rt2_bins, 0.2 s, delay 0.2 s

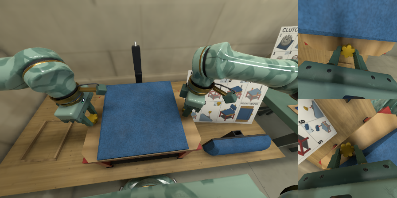R 379 -183 225, 1 -1 -100, -89 46 -1, 39. L 378 186 228, 0 -1 -100, -100 9 0, 36. Base. Camera 175 -9 568, 62 -7 -78, -11 -99 0

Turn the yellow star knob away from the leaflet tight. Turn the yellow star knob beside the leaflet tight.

0 128 128 128 128 128 94 255 128 128 128 128 128 91 185 128 128 128
